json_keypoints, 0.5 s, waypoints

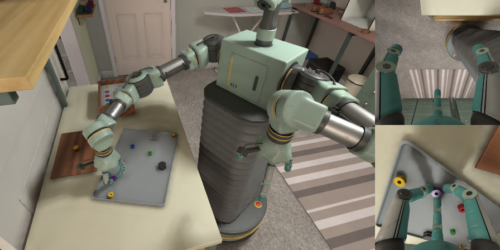R 641 -180 20, 0 0 -100, -71 -70 0, 24, tips 0 -19 147, 18 11 147, -17 10 147. L 363 270 240, 0 0 -100, 0 -100 0, 142, tips 0 82 147, 71 -41 147, -71 -41 147. Base. Camera 802 389 764, -53 -53 -66, -72 69 3
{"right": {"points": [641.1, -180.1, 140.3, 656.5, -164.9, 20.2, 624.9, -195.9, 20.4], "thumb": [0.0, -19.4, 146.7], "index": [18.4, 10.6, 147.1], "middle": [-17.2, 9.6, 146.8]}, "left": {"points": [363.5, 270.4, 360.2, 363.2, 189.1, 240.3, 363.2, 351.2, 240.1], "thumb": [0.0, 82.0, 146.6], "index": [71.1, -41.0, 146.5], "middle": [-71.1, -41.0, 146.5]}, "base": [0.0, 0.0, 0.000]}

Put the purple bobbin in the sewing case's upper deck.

{"right": {"points": [640.1, -179.9, 139.1, 648.2, -171.8, 19.2, 632.4, -187.3, 19.1], "thumb": [0.0, -14.5, 146.3], "index": [12.5, 7.4, 146.4], "middle": [-12.1, 7.2, 146.5]}, "left": {"points": [363.5, 270.5, 360.1, 363.4, 189.4, 240.1, 363.4, 351.5, 240.0]}, "base": [-0.1, 0.0, 0.000]}
